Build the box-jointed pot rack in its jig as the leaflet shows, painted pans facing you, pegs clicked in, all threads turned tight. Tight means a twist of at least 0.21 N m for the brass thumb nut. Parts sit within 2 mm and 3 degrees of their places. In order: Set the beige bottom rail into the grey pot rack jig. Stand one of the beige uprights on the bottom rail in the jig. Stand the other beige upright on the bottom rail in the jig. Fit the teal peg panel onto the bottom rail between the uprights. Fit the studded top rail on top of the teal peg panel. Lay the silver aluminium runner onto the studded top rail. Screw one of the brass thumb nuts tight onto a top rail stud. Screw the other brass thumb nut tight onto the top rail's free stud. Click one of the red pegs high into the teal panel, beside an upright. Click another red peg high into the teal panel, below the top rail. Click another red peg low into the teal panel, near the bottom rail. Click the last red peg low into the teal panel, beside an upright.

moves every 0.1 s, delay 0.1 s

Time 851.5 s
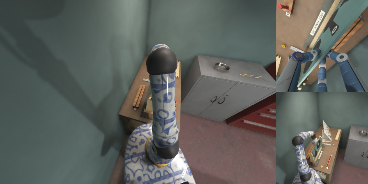C551 R536642389504599510404501528001t500489646i505504645m495504645e518543311

hold
R500500500t500519489i479486483m521487484
Rt500507497i492495495m508495495
Rt500499500i501500500m499500500
Rt500499500i501500500m499501500
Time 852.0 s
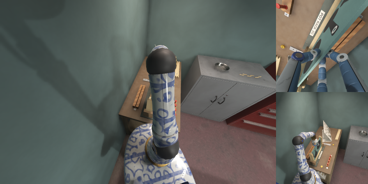C551 R536645389504599511404501528002t500488647i505505646m494505645e518544313

Rt500499500i501500500m499501500
Rt500499499i501501499m499501499
Rt500495499i506503499m495502499
Rt500493500i510504500m493503501
R500500500t500495500m493503501
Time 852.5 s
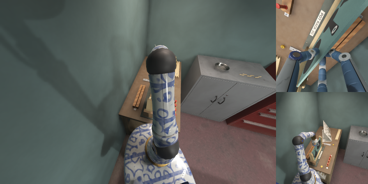C551 R536645389504599511404501528009t500484646i508507645m491507645e518544313

Rt500499500m495502501
Ri502500501m497501501
hold
Rt500501500
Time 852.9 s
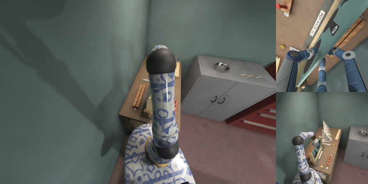C551 R536646389504599511404501528022t500481646i517509647m484510647e518544313

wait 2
R500489499
R499477498t500497500i503502500m497501500
R499471497t500491500i507504500m492504500
R499469498t500486500i512507500m488507500
